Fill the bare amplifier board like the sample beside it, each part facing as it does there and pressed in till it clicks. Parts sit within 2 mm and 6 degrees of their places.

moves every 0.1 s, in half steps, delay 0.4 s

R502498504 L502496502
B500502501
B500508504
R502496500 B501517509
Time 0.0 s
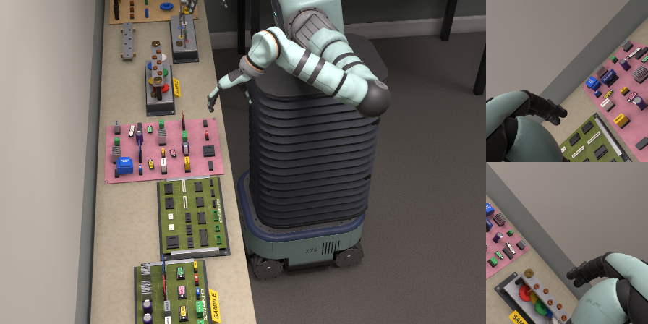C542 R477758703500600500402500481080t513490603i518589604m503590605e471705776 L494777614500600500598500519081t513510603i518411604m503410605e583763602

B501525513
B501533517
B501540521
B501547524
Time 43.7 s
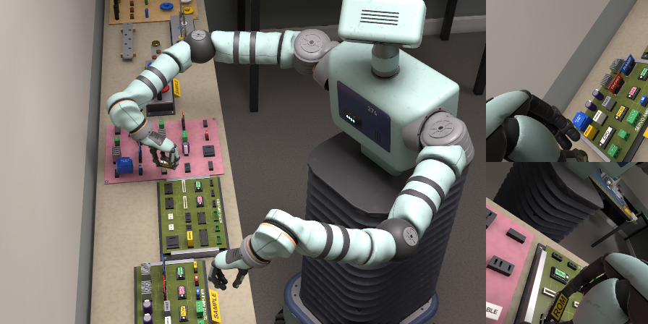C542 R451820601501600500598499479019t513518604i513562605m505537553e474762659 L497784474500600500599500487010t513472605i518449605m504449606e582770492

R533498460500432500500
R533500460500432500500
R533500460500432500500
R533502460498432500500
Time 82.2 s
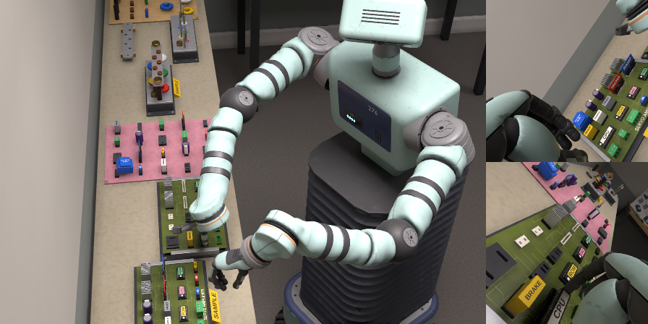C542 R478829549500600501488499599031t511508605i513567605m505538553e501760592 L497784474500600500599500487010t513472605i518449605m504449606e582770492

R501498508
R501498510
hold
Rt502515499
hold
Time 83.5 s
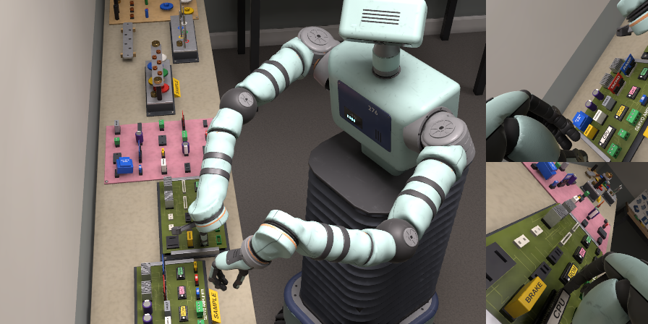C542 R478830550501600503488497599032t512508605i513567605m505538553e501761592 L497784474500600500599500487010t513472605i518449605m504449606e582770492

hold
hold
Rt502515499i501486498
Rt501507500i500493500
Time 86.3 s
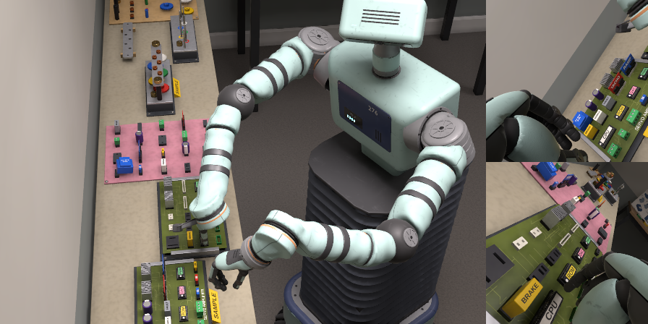C542 R478828550500600500488500599034t512506605i513570606m505537562e499759593 L497784474500600500599500487010t513472605i518449605m504449606e582770492

Rt500499500i500499500m500499500
R502502506t500504500i500498500m500499500
R502508506t500501500i499504501m500500501
R500512504
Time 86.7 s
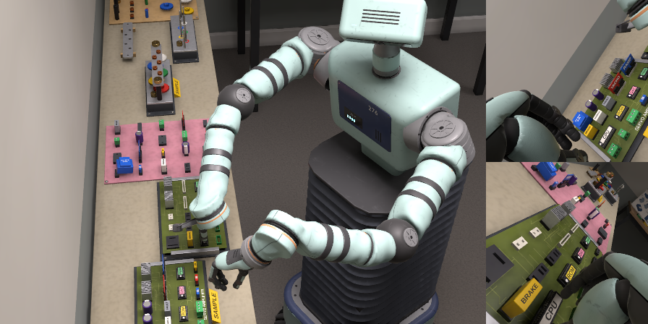C542 R478828550500600500488500599020t512516605i513561606m505537562e499759593 L497784474500600500599500487010t513472605i518449605m504449606e582770492

R500516504
R500522506
R500524504i500503500
R500526504
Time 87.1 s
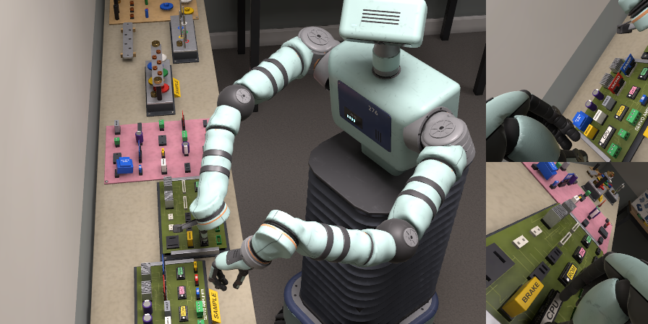C542 R478829550500600500488500599016t513518604i513558605m505536562e499760593 L497784474500600500599500487010t513472605i518449605m504449606e582770492

Ri500504501
Rt500501501i500502501
Rt500505500i500497500m500500499
Rt501508499i501494499m500500498
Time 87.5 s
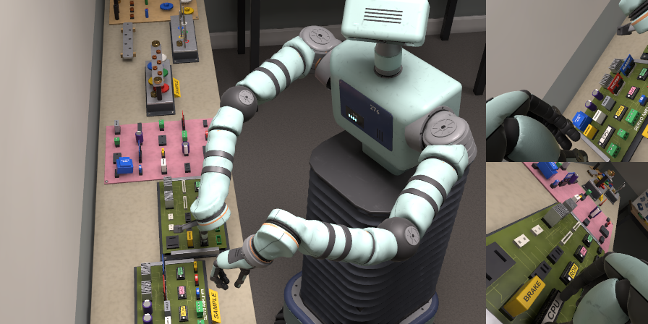C542 R478830550499600500488500599017t512518604i513558605m505536562e500761593 L498783474500600500599500487010t513472605i518449605m504449606e581770492

R500514504t501507499i501495499
R500498506t500499501i500502501m500500501
R497480518502504498500t500500501
R495460538500514498500t501505499i500499500m500500501
R493456569500528500500t501510498i501491498m500500498e444468560
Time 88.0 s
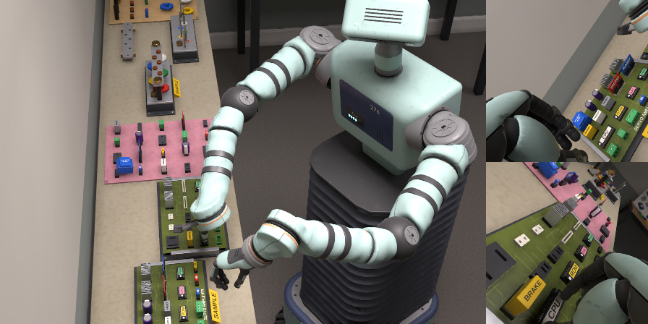C542 R478830550499600500488500599016t513518604i513559604m505536561e500761593 L497784474500600500599500487010t513472605i518449605m504449606e581770492

R487466595500540500500t501511498i501489498m500500497
R482478610500548500500t500499501i500502501m500500501
R480486612502550498500t499494502i499506502m500500502
R478492612502550498500
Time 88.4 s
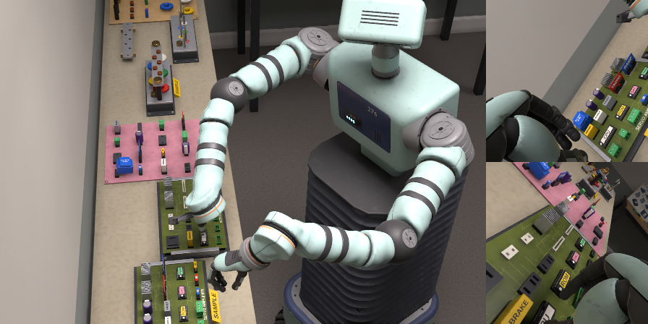C542 R477826553500600500492500600016t513519604i513559605m505536562e495756597 L496784473500600500599500487010t513472605i518449605m504449606e581770492

R480494614502550498500
R482494614502550498500t500499500
R480496614502550500500
R480498612502550500500
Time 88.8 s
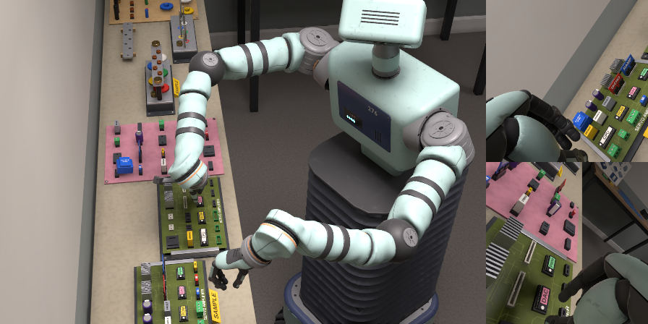C542 R473821578500600499530501595011t513523605i513557605m505536562e481752619 L497784474500600500599500487010t513472605i518449605m504449606e582770492

R480500612502550498500
R480500610500550498500
R482502610500548500500
R482502610502548500500
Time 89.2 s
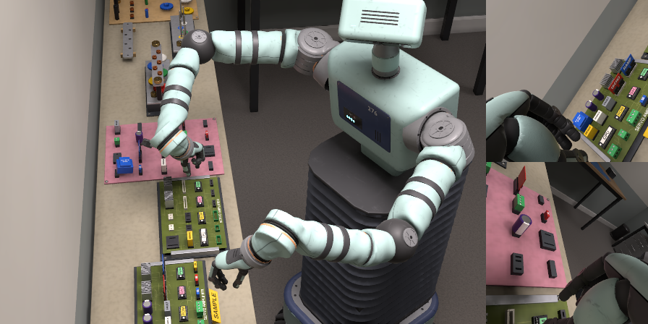C542 R468821602499600500563501578013t513521605i513558606m505536562e474753645 L497784474500600500599500487010t513472605i518449605m504449606e582770492

R481504606502548500500
R483508597502544500500
R486512583502538500500
R490514563500528500500
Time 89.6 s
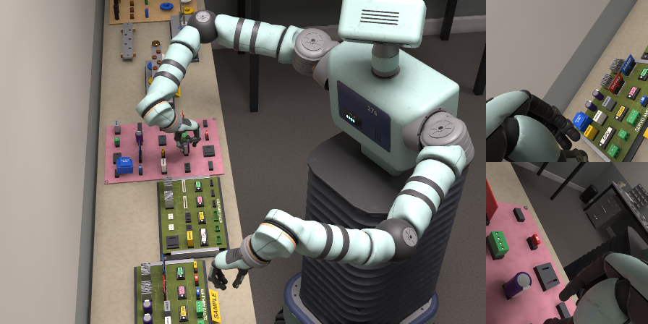C542 R464821626500600499587500549013t513521605i513558606m505536562e477753670 L497784474500600500599500487010t513472605i518449605m504449606e582770492

R495518540500518500500
R498514522502510500500
R501504508
hold
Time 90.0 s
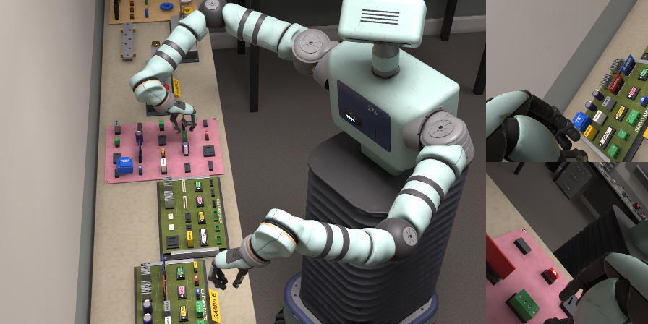C542 R460824647500600500598500519013t513521605i513558606m505536562e483751686 L497784474500600500599500487010t513472605i518449605m504449606e582770492

hold
hold
hold
R504496498
